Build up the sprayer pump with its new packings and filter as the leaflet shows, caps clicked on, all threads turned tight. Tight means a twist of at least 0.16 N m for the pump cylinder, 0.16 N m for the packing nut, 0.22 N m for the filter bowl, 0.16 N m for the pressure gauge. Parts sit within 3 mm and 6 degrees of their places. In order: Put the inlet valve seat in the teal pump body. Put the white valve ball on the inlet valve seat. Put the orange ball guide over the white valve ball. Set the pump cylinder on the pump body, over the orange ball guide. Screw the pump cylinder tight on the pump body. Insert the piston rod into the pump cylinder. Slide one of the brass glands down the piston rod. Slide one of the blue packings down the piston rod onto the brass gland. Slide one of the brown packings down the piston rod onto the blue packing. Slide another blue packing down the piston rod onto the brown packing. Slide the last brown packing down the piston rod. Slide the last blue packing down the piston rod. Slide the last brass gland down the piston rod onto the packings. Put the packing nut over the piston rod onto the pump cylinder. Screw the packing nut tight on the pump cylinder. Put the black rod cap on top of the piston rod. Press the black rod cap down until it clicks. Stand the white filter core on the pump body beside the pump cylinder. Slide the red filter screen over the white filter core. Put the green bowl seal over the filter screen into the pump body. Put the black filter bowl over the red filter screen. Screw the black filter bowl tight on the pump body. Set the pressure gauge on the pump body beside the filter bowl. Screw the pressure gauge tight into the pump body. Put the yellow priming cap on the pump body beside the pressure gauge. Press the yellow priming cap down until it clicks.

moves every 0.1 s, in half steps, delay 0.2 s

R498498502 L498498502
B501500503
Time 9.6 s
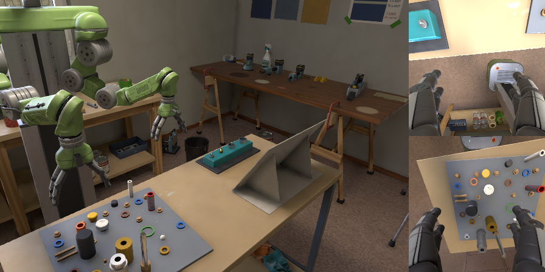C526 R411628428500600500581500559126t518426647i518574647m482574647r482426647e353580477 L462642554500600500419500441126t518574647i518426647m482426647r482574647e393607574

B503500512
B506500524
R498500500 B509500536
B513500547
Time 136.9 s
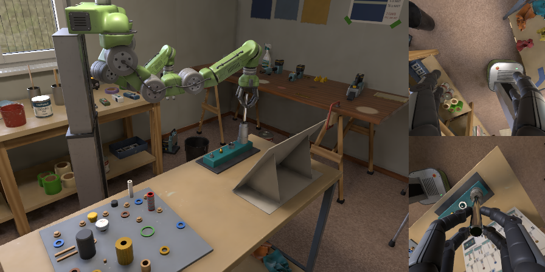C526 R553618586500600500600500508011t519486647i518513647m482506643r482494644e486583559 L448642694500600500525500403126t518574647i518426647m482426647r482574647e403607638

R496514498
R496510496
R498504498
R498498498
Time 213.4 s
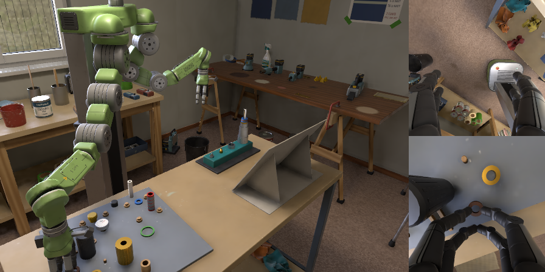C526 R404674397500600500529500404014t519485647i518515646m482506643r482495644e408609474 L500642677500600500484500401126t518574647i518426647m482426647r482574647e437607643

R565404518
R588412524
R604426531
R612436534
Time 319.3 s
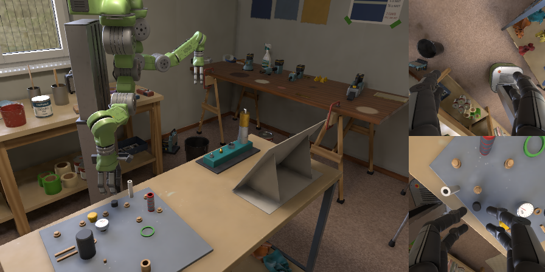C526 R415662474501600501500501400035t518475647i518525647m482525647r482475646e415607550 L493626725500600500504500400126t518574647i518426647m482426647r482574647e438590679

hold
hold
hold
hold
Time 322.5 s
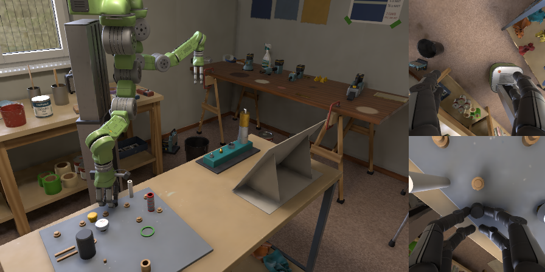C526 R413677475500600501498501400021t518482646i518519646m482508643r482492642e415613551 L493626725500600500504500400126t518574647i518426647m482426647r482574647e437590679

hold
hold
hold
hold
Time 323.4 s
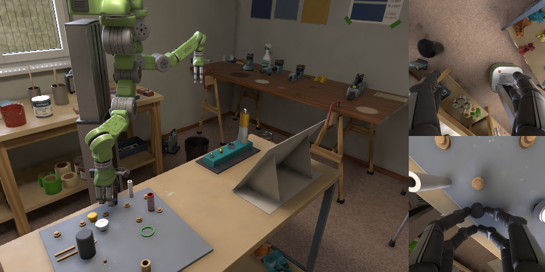C526 R413675474500600500498500400020t518483646i518519646m482507642r482494642e415612551 L493626725500600500504500400126t518574647i518426647m482426647r482574647e437590679

R581430469500480500500
R601438466502472500500
R613444469502468500500e526470452
R618448478500468498500
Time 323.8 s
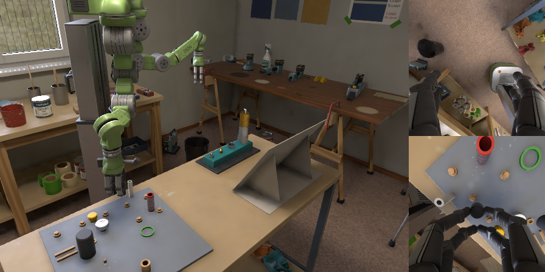C526 R425660470500600500509500400020t518483646i518519646m482507642r482494642e416608547 L493626725500600500504500400126t518574647i518426647m482426647r482574647e437590679

R621452488500470498500
R623454498500470498500
R622454506500470498500
R621458516500470498500
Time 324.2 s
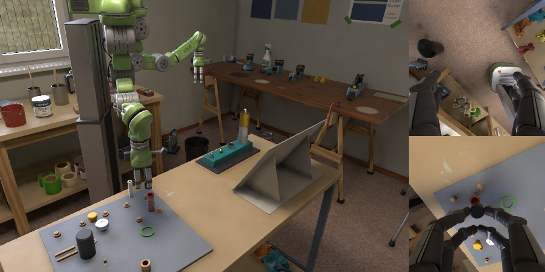C526 R451649466499600501532501405020t518483646i518519646m482507642r482494642e423603537 L493626725500600500504500400126t518574647i518426647m482426647r482574647e437590679

R620460526500472498500
R620462534500472498500
R617464544500472498500
R614464552500472498500
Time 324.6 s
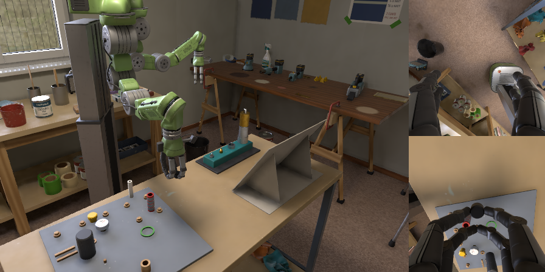C526 R477641470499600500551501414020t518483646i518519646m482507642r482494642e433597531 L493626725500600500504500400126t518574647i518426647m482426647r482574647e437590679

R609464561500474498500
R605466567500474498500
R600468575500474498500
R597468583502474498500
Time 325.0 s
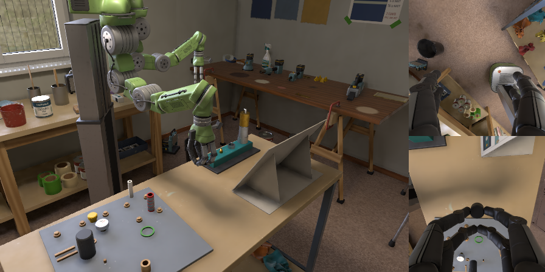C526 R501633482499600500567501426020t518483646i518519646m482507642r482494642e445592530 L493626725500600500504500400126t518574647i518426647m482426647r482574647e437590679

R591468590502474498500
R586470594500474498500
R580470599500476498500
R573472605500476498500
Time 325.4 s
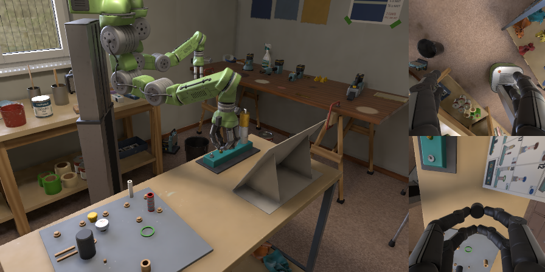C526 R522627499499600500580501440020t518483646i518519646m482507642r482494642e456587534 L493626725500600500504500400126t518574647i518426647m482426647r482574647e437590679

R567472610502476498500
R561474614502476498500
R554474617500476498500
R548476619500476498500
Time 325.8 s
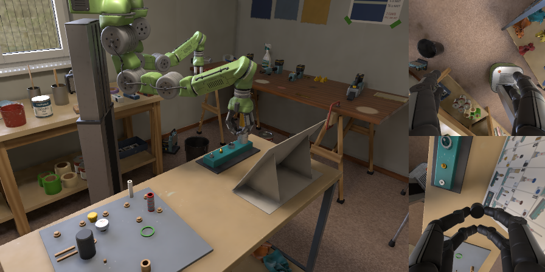C526 R537621522499600500589501455020t518483646i518519646m482507642r482494642e466583542 L493626725500600500504500400126t518574647i518426647m482426647r482574647e437590679

R540476622502476498500
R533478625502476500500
R525480627500476500500
R519482626500476498500
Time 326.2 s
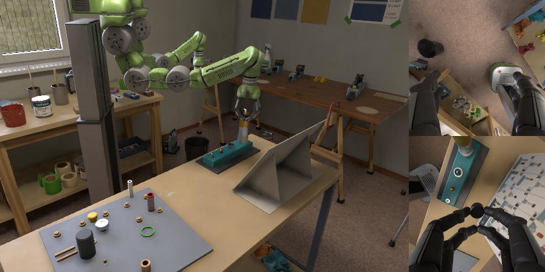C526 R548617548499600500596501472020t518483646i518519646m482507642r482494642e474579552 L493626725500600500504500400126t518574647i518426647m482426647r482574647e437590679

R512486619502476498500
R507488609502478498500
R503496583
R499502554502496500500
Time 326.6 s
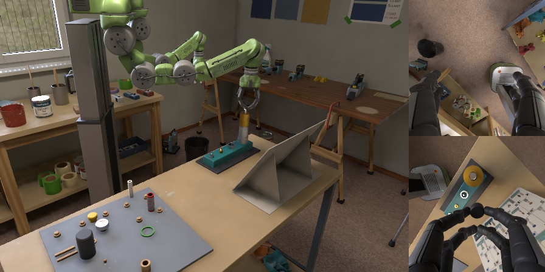C526 R552614574499600500599501489020t518483646i518519646m482507642r482494642e478575564 L493626725500600500504500400126t518574647i518426647m482426647r482574647e437590679

R498502524
hold
hold
hold
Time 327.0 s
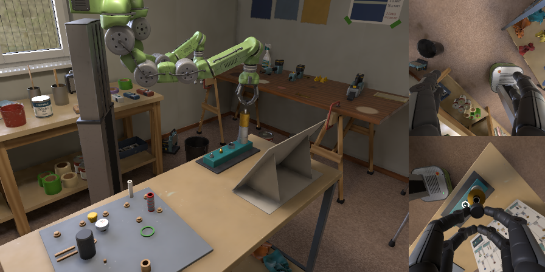C526 R552614584499600500600501492020t518483646i518519646m482507642r482494642e480575570 L493626725500600500504500400126t518574647i518426647m482426647r482574647e437590679

hold
hold
R496498498
R496498496
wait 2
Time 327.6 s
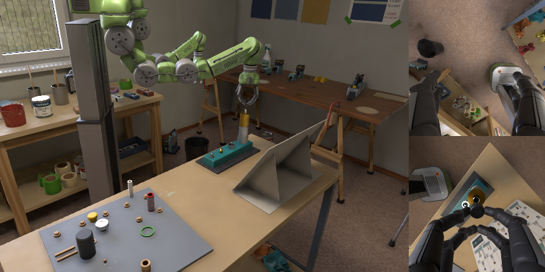C526 R552614584499600500600501492020t518483646i518519646m482507642r482494642e480575570 L493626725500600500504500400126t518574647i518426647m482426647r482574647e437590679

Ri500484495r500504499
hold
R496502502
R495510510500500498500
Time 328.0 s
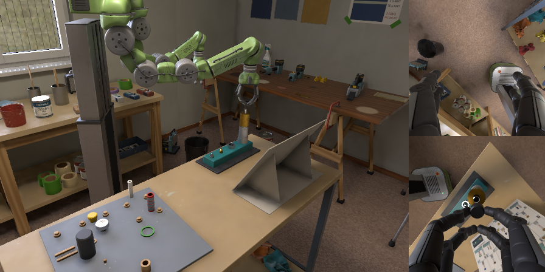C526 R552614584499600500600501492020t518483646i518519646m482507642r482494642e480575570 L493626725500600500504500400126t518574647i518426647m482426647r482574647e437590679

R495518514t500510496i500485495m500497499r500502499
R495522512m500498499e499510508
R497522506t500509496i500486495r500501499e500508504
R498520502i500486496m500499500e498508502
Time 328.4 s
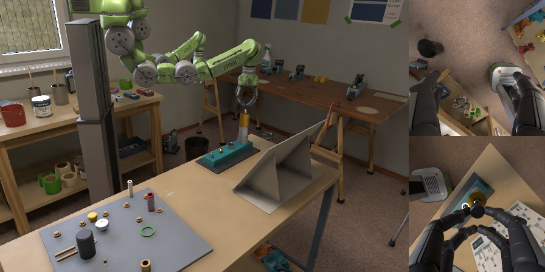C526 R552617586500600500600500492021t518483646i518520646m482507643r482494643e479577571 L493626725500600500504500400126t518574647i518426647m482426647r482574647e437590679

R496518498t500509497r500501500
R496514498t500510496i500484495m500497499r500503499
R498512496t500511496i500483494m500496498r500504499
hold
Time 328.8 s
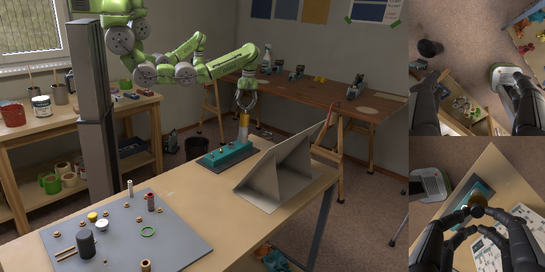C526 R552621587500600500600500492021t518483646i518520647m482507643r482493643e479579571 L493626725500600500504500400126t518574647i518426647m482426647r482574647e437590679

Ri500485495m500497499r500503499
Rt500510497m500498499r500502499
R496498498
R496502498i499486495m500499499r500501499
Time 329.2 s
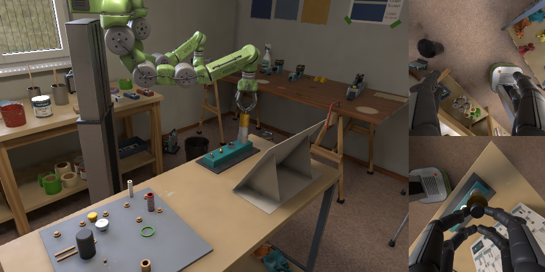C526 R552622587500600500600500492021t518483646i518519647m482507643r482494643e479580571 L493626725500600500504500400126t518574647i518426647m482426647r482574647e437590679

R496508498t500509497i499487496
R496510498t500508497i499488496m500501500r500499500
Ri499489496
R498502498498500500500i499489496
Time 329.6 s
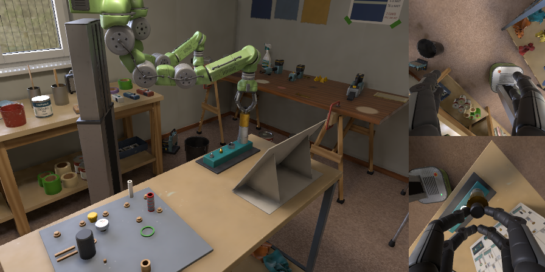C526 R552623587500600500600500492021t518483647i518519647m482507643r482493642e478581571 L493626725500600500504500400126t518574647i518426647m482426647r482574647e437590679

Ri499488496m500499500
Rt500509497i499486496m500498500r500502500
Rt500508497i499487496m500498499
Rt500503499i500495499m500499500r500501500
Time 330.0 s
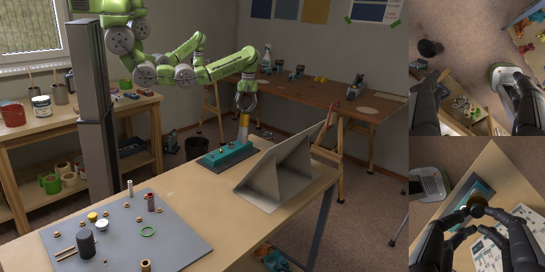C526 R552624587500600500600500492021t518483647i518520647m482507643r482493643e478581572 L493626725500600500504500400126t518574647i518426647m482426647r482574647e437590679

Rt500499500i500501500m500501500r500499500
Rt500499500m500502500r500498500
Rt500498500i500502500m500503500r500497500
Rt500498500i500502500m500503500r500497500
Rt500496500i500505500m500506501r500494501
Rt500496500i500504500m500510502r500490502
Ri500501500m500510503r500489503
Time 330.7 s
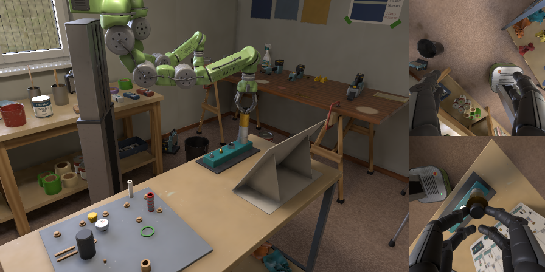C526 R552624587500600500600500492026t518480647i518522647m482510643r482491643e478581572 L493626725500600500504500400126t518574647i518426647m482426647r482574647e437590679

Rm500509503r500491503
Rr500494502
R496492498
R496482498m500502500r500498500
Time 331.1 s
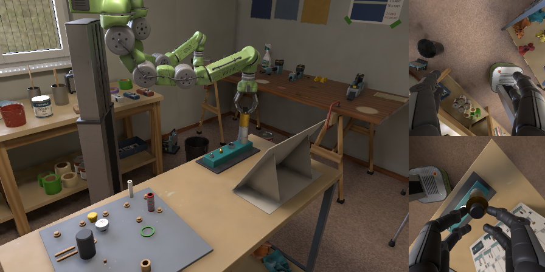C526 R552624587500600499600500492032t518476647i518525647m482520646r482480646e478581572 L493626725500600500504500400126t518574647i518426647m482426647r482574647e437590679

R498478498
R498478498
R498480498
R498484498
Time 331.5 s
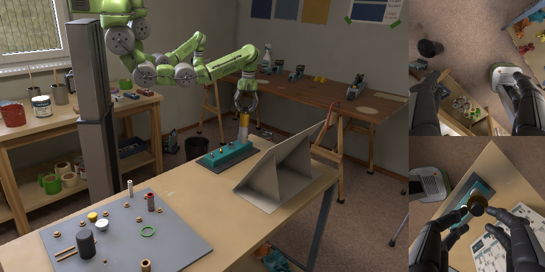C526 R552622587500600499600500492032t518476647i518524647m482523647r482477647e479579572 L493626725500600500504500400126t518574647i518426647m482426647r482574647e437590679

R498490498
R496496498
hold
hold
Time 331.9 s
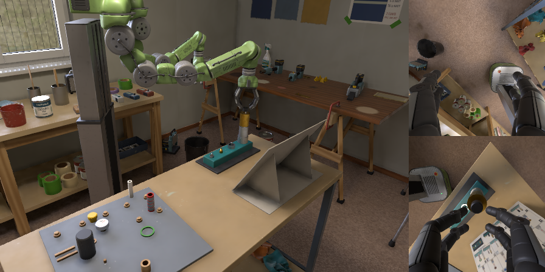C526 R552618587500600499600500492032t518476647i518524647m482524647r482476647e479577572 L493626725500600500504500400126t518574647i518426647m482426647r482574647e437590679

Rt500502500i500498500m500498500r500502500
Rt500506500i500495500m500495500r500505500
Ri500495500
Rt500506500i500494500m500495500r500505500
Rt500506500i500494500m500495500r500505500
Rt500505500i500494500m500495500r500505500
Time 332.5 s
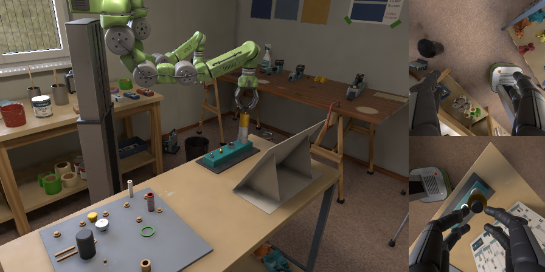C526 R552618587500600499600500492024t518481647i518521647m482520647r482480647e479577572 L493626725500600500504500400126t518574647i518426647m482426647r482574647e437590679

Rt500505500i500494500m500495500r500505500
Rt500505500i500494500m500495500r500505500
Rt500505500i500494500m500495500r500505500
Rt500505500i500494500m500495500r500505500
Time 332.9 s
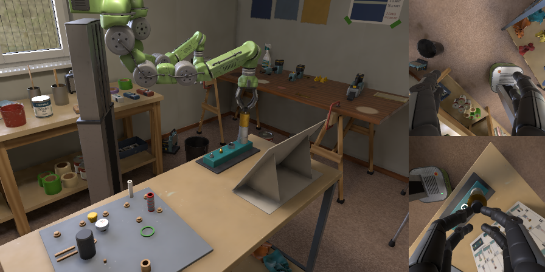C526 R552618587500600499600500492011t518487647i518514647m482515647r482485647e479577572 L493626725500600500504500400126t518574647i518426647m482426647r482574647e437590679

Rt500505500i500494500m500495500r500505500
Rm500495500r500505500
Rt500501499i500498499
R496510498t500505498i500492497m500494498r500506498
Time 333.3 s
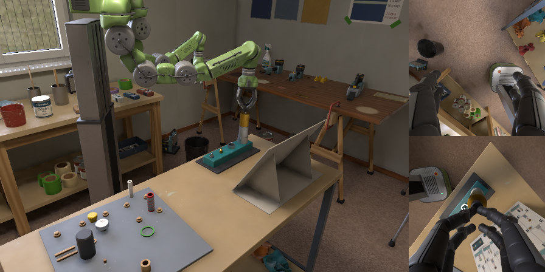C526 R552618587500600499600500492000t518493647i518508647m482509647r482491647e479577572 L493626725500600500504500400126t518574647i518426647m482426647r482574647e437590679

R496522498t500506497
R496530498t500506498
R496536498t500513494i500483491m500485492r500515492
R496538496t500521489i500471483m500472483r500527483
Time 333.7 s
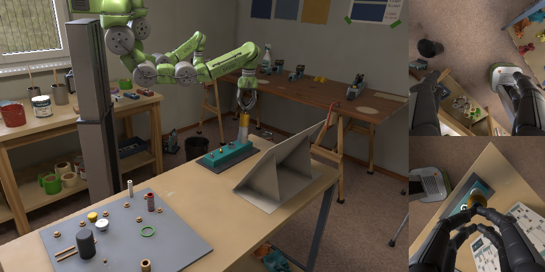C526 R552620587501600500600499492000t518494647i518506647m482506647r482494647e479579572 L493626725500600500504500400126t518574647i518426647m482426647r482574647e437590679

Rt501527483i500463474m500465475r500535475
R498536496498500504500t501526484
Ri500463475
hold
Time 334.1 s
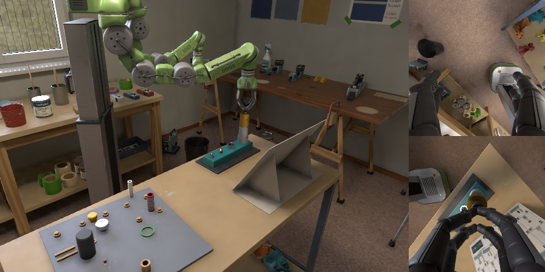C526 R552620587502600501600498492000t518496645i518506646m482505646r482495646e479580571 L492625725500600500504500400126t518574647i518426647m482426647r482574647e437590679

R496532496i500464476m500467477r500533477
R496516496t500515491i500474485m500477485r500523485
R497498494t500497498i500497496m500499496r500501496
R496486482t500483501i500514501m500515501r500485501
R495474461t500483501i500517501m500517501r500483501
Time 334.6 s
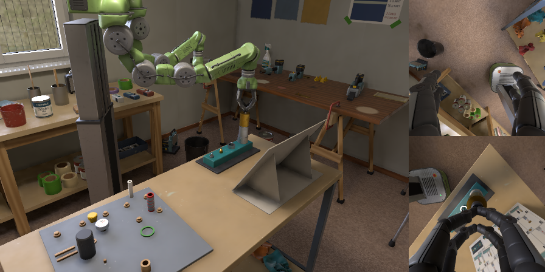C526 R552620587502600501600499492000t518496645i518506646m482505646r482495645e479580571 L492626725500600500504500400126t518574647i518426647m482426647r482574647e437590679

R488474431500500500500m500515503r500486503
R480480402r500493501
R474492381500498500500
R472500375
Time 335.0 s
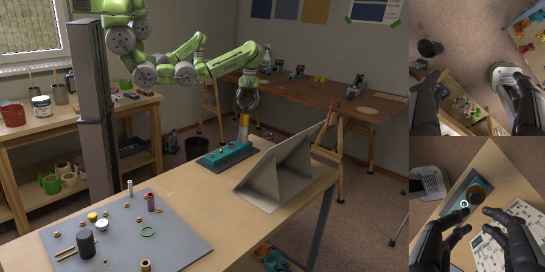C526 R552617579500600500600500492024t518479646i518519646m482519646r482481646e478577568 L493626725500600500504500400126t518574647i518426647m482426647r482574647e437590679

R469508375
R464510379500498502500
R456512382
R448514385
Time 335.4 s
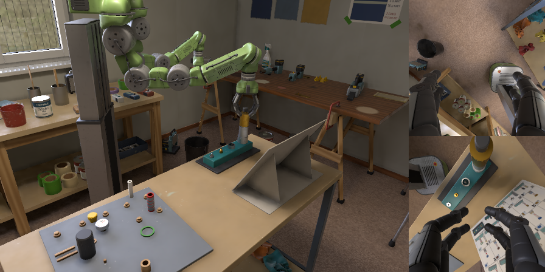C526 R546617554501600501600499493029t518478646i518522646m482522647r482478646e473579556 L493626725500600500504500400126t518574647i518426647m482426647r482574647e437590679

R439516388498498500500
R433516392
R429518396
R424520399
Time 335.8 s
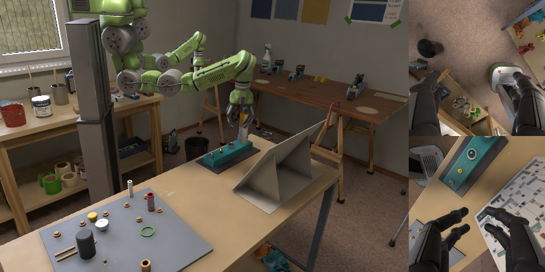C526 R536620530501600501600499495029t518478646i518522646m482522647r482478646e465582546 L493626725500600500504500400126t518574647i518426647m482426647r482574647e437590679

R418522405500498502500
R411522410
R407524418
R402526423
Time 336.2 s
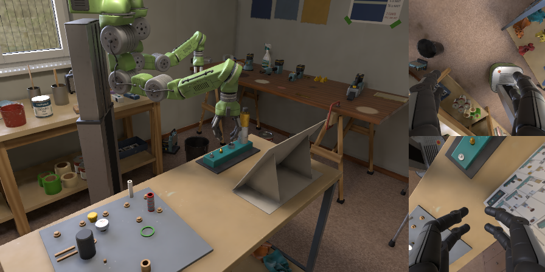C526 R523623511501600501600499495029t518478646i518522646m482522647r482478646e454586539 L493626725500600500504500400126t518574647i518426647m482426647r482574647e437590679

R396526429498498500500
R391528437
R388530446500498502500
R387530454
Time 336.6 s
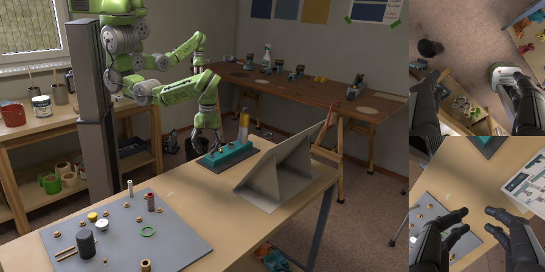C526 R501629492501600501600499497029t518478646i518522646m482522647r482478646e442590537 L493626725500600500504500400126t518574647i518426647m482426647r482574647e437590679

R385532462500498502500
R380534470
R377536482
R378538492498498502500
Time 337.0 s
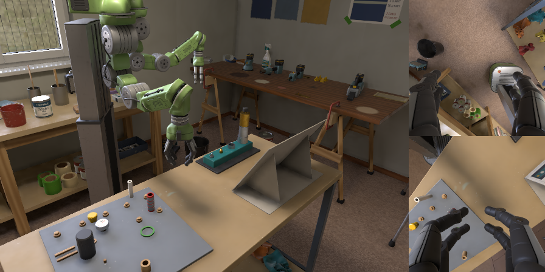C526 R477635481501600501600499498029t518478646i518522646m482522647r482478646e430594539 L493626725500600500504500400126t518574647i518426647m482426647r482574647e437590679

R379540502
R381542510500498502500
R392544517
R408544520500498502500
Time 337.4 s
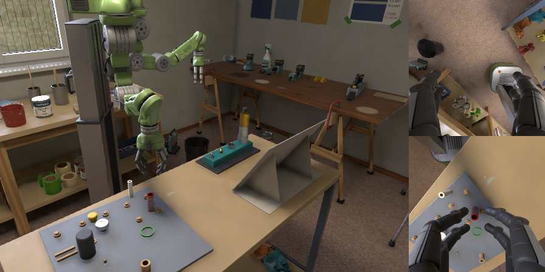C526 R452643479501600500600499499029t518478646i518522646m482522647r482478646e420599547 L493626725500600500504500400126t518574647i518426647m482426647r482574647e437590679

R432538518
R457528512
R482516504
R494508501
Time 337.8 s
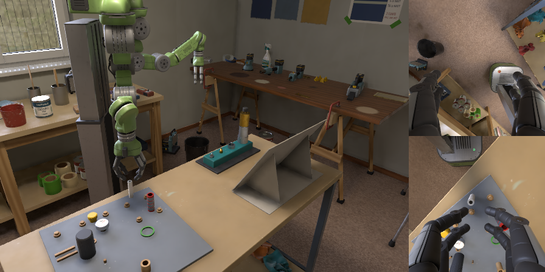C526 R432652483501600500600499501029t518478646i518522646m482522647r482478646e415602556 L493626725500600500504500400126t518574647i518426647m482426647r482574647e437590679

hold
hold
hold
hold
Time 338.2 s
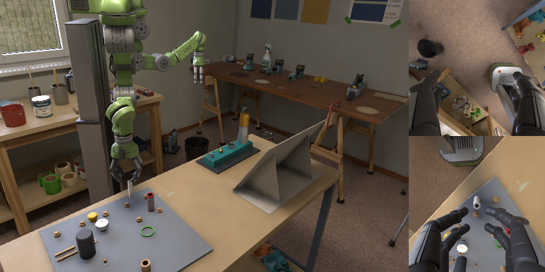C526 R430654483500600500600500501029t518478646i518522646m482522647r482478646e415603558 L493626725500600500504500400126t518574647i518426647m482426647r482574647e437590679

hold
R498500500
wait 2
R498516500
R498532500
R500540500
R498540500
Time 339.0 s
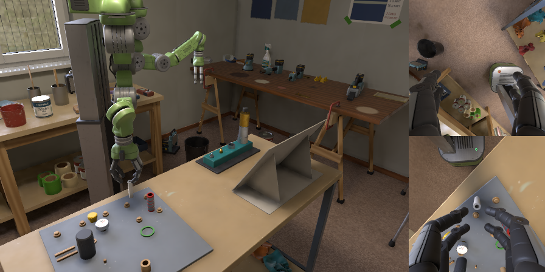C526 R430657483500600500600500501029t518478646i518522646m482522647r482478646e415603558 L493626725500600500504500400126t518574647i518426647m482426647r482574647e437590679

R498536500
R498526500
R498514500
hold
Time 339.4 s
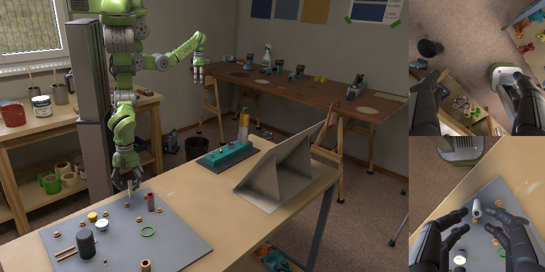C526 R430664483500600500600500501029t518478646i518522646m482522647r482478646e415607558 L493626725500600500504500400126t518574647i518426647m482426647r482574647e437590679

hold
hold
Rt500505500i500495500m500494499r500505500
R498498498t500510500i500490500
hold
